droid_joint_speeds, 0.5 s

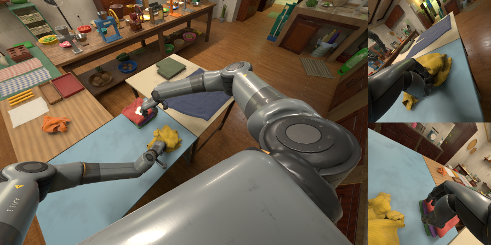R joints 66 43 -87 78 107 -28 -37, 624 -59 177, 3 6 -100, 37 93 7, 33, tips 17 22 123, 26 72 124, 6 72 124, -15 72 121. L joints 59 28 -122 84 -26 -35 124, 428 -43 37, 10 -10 -99, -76 64 -14, 0, tips 16 -45 120, 25 -58 124, 6 -58 124, -13 -54 121. Torso joints 815. Base. Camera 113 -32 797, 49 -25 -83, -46 -89 0

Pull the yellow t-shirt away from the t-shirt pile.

[0.00, 0.00, 0.00, 0.00, 0.00, 0.00, 0.00, 0.65, 0.000, 0.000, 0.000, 0.000, 0.000, 0.000, 0.000, 0.000, 0.000, 0.000, 0.000, 0.000, -0.02, 0.14, -0.02, 0.25, 0.05, -0.24, -0.01, 1.00, 0.000, 0.000, 0.000, 0.000, 0.000, 0.000, 0.000, 0.003, -0.001, 0.000, 0.000, 0.000, 0.000, 0.000, 0.000, 0.000]
